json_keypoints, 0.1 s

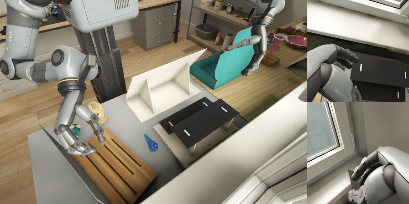R 517 -318 314, 69 20 -70, 34 -94 7, 18, tips 17 30 124, 25 64 125, 6 64 125, -14 64 121. L 572 259 323, -34 -70 -63, -77 -17 61, 96, tips 17 13 122, 29 -106 123, 6 -107 125, -18 -107 121. Base. Camera 755 -336 665, -51 45 -73, 66 75 0
{"right": {"points": [435.1, -341.7, 397.7, 511.0, -300.3, 312.4, 523.9, -336.0, 315.0], "thumb": [16.6, 29.6, 123.8], "index": [25.1, 64.4, 124.7], "middle": [5.6, 63.9, 124.6], "ring": [-14.1, 64.1, 120.6]}, "left": {"points": [612.5, 343.1, 398.5, 526.8, 249.2, 358.6, 616.3, 269.4, 287.6], "thumb": [16.7, 13.0, 121.8], "index": [29.1, -105.9, 123.1], "middle": [5.6, -106.9, 124.8], "ring": [-18.0, -107.4, 121.4]}, "base": [0.0, 0.0, 0.000]}

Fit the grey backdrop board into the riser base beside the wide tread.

{"right": {"points": [417.6, -364.3, 402.5, 500.9, -330.0, 321.0, 509.5, -366.8, 323.0], "thumb": [16.7, 30.2, 123.1], "index": [25.5, 65.2, 124.9], "middle": [5.6, 64.0, 124.6], "ring": [-14.4, 63.8, 120.6]}, "left": {"points": [612.4, 343.3, 398.2, 526.8, 249.3, 358.2, 616.2, 269.6, 287.3], "thumb": [16.8, 13.5, 121.8], "index": [29.0, -106.8, 123.5], "ring": [-18.4, -107.4, 121.5]}}
